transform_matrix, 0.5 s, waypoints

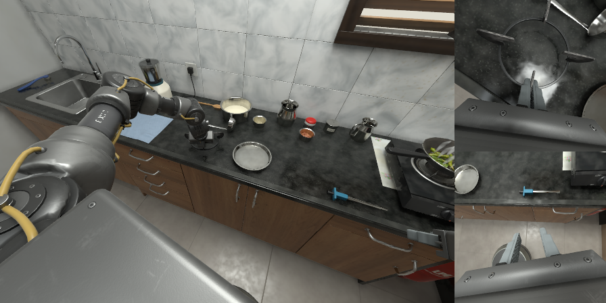R 470 -266 275, 46 21 -86, 43 -90 0, 39. L 612 491 55, 35 23 -91, 56 -83 0, 3. Base. Head 32 47. Camera 119 43 696, 58 36 -73, 53 -85 0
right matrix: 0.782 0.426 0.455 0.470 0.369 -0.905 0.212 -0.266 0.502 0.002 -0.865 0.275; gripper: 0.039
left matrix: 0.752 0.558 0.349 0.612 0.508 -0.829 0.232 0.491 0.419 0.003 -0.908 0.055; gripper: 0.003
base: 0.000 0.000 0.000
head: 0.554 0.812

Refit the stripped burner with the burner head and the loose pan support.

right matrix: 0.782 0.426 0.456 0.469 0.369 -0.905 0.213 -0.267 0.503 0.002 -0.864 0.275
left matrix: 0.774 0.524 0.357 0.605 0.475 -0.852 0.221 0.480 0.420 -0.002 -0.908 0.169; gripper: 0.000
base: 0.000 0.000 -0.001
head: 0.552 0.812
